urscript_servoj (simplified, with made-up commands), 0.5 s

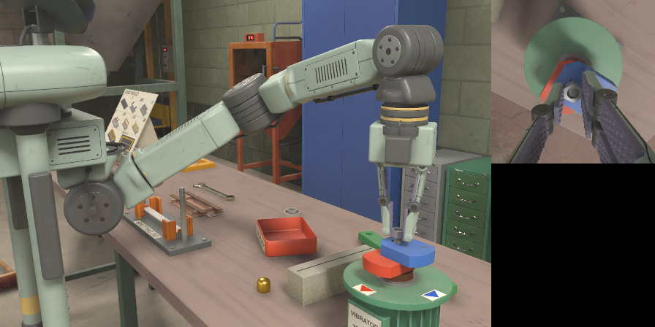R joints 22 120 88 66 63 103 -124, 522 -495 211, 0 0 -100, 53 -85 0, 18. Torso joints 618. Base. Camera -36 -959 469, 52 82 -23, 84 -54 -2
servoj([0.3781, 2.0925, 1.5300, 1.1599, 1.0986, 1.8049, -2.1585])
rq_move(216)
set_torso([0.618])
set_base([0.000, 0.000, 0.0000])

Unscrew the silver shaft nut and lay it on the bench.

servoj([0.3664, 2.1190, 1.5084, 1.1454, 1.0826, 1.8366, -2.1318])
rq_move(254)
